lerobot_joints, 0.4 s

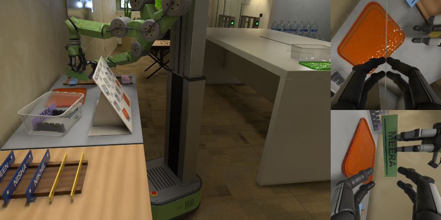R joints 67 -32 58 46 121 -113 -69, 422 -358 968, 88 46 -9, 10 1 100, 53, tips 18 -35 146, 18 35 147, -18 34 147, -18 -35 147. L joints -49 42 37 16 39 -117 114, 471 -246 1009, 0 1 -100, -90 -44 0, 0, tips 19 8 146, 18 -8 147, -18 -8 146, -18 8 146. Torso joints 812. Base. Camera 694 1243 1410, -44 -80 -41, -88 47 3
{"right_j1.pos": 66.5, "right_j2.pos": -31.6, "right_j3.pos": 57.8, "right_j4.pos": 46.2, "right_j5.pos": 120.7, "right_j6.pos": -112.7, "right_j7.pos": -68.8, "right_grip.pos": 42, "right_thumb_x.pos": 18.5, "right_thumb_y.pos": -34.8, "right_thumb_z.pos": 146.4, "right_index_x.pos": 18.4, "right_index_y.pos": 34.6, "right_index_z.pos": 146.5, "right_middle_x.pos": -18.4, "right_middle_y.pos": 34.5, "right_middle_z.pos": 146.8, "right_ring_x.pos": -18.4, "right_ring_y.pos": -35.0, "right_ring_z.pos": 146.7, "left_j1.pos": -48.7, "left_j2.pos": 41.6, "left_j3.pos": 36.9, "left_j4.pos": 16.0, "left_j5.pos": 38.7, "left_j6.pos": -116.6, "left_j7.pos": 113.6, "left_grip.pos": 0, "left_thumb_x.pos": 18.8, "left_thumb_y.pos": 7.5, "left_thumb_z.pos": 146.4, "left_index_x.pos": 18.4, "left_index_y.pos": -8.1, "left_index_z.pos": 146.6, "left_middle_x.pos": -18.4, "left_middle_y.pos": -7.8, "left_middle_z.pos": 146.3, "left_ring_x.pos": -18.4, "left_ring_y.pos": 7.9, "left_ring_z.pos": 145.9, "t1.pos": 811.6, "forward.pos": 0.0, "left.pos": 0.0, "turn_left.pos": 0.0}

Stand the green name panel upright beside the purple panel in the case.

{"right_j1.pos": 80.6, "right_j2.pos": -44.2, "right_j3.pos": 69.8, "right_j4.pos": 57.8, "right_j5.pos": 101.4, "right_j6.pos": -119.8, "right_j7.pos": -51.9, "right_grip.pos": 40, "right_thumb_x.pos": 18.5, "right_thumb_y.pos": -33.6, "right_thumb_z.pos": 146.1, "right_index_x.pos": 18.4, "right_index_y.pos": 33.8, "right_index_z.pos": 146.0, "right_middle_x.pos": -18.4, "right_middle_y.pos": 33.7, "right_middle_z.pos": 146.4, "right_ring_x.pos": -18.4, "right_ring_y.pos": -33.3, "right_ring_z.pos": 146.3, "left_j1.pos": -39.1, "left_j2.pos": 41.8, "left_j3.pos": 37.7, "left_j4.pos": 17.7, "left_j5.pos": 40.1, "left_j6.pos": -121.7, "left_j7.pos": 92.7, "left_grip.pos": 0, "left_thumb_x.pos": 18.8, "left_thumb_y.pos": -4.6, "left_thumb_z.pos": 141.1, "left_index_x.pos": 18.4, "left_index_y.pos": 8.8, "left_index_z.pos": 138.7, "left_middle_x.pos": -18.4, "left_middle_y.pos": 8.1, "left_middle_z.pos": 138.4, "left_ring_x.pos": -18.4, "left_ring_y.pos": -7.6, "left_ring_z.pos": 138.2, "t1.pos": 811.6, "forward.pos": 0.1, "left.pos": 0.0, "turn_left.pos": 0.0}
